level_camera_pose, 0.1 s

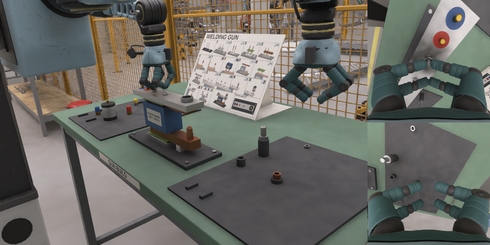R 253 216 663, 0 100 0, 81 0 -59, 18, tips 19 -17 109, 19 17 109, -19 17 109, -19 -17 109. L -89 230 941, 0 100 0, 41 0 91, 4, tips 19 10 109, 19 -10 109, -19 -7 107, -19 6 108. Base. Camera 381, -3 33 94, 100 9 0
R563554416500600500581500441018t500500500i500500500m500500500r500500500 L478558485500600500541500591004t500500500i500500500m500500500r500500500 B500500500

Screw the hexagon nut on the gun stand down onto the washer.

L475558483500600500589500546000t500496498i500505497m500503498r500497498
